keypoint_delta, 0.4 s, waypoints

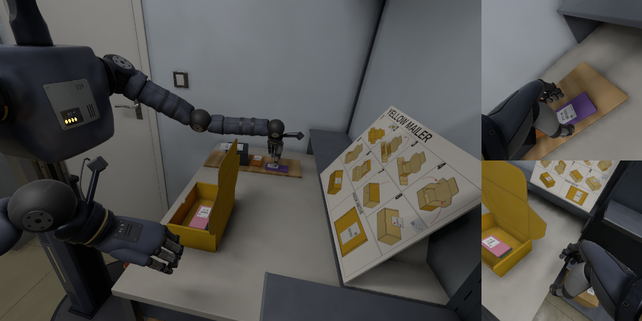R -160 394 331, 0 94 34, 100 0 0, 59, tips 15 10 124, 21 84 125, 4 84 125, -13 85 121, -28 87 109. L 196 503 971, 0 100 0, -26 0 -97, 63, tips 15 -9 125, 21 -87 126, 4 -88 125, -12 -89 121, -27 -90 109. Base. Camera 564, 2 47 88, 100 -4 0

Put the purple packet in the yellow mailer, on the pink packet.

R500500500504500500495500500t500500500i500500500m500500500r500500500 L496534502500500496501500505t500502500i500499500m500500500r500500500l500501501 B500500500
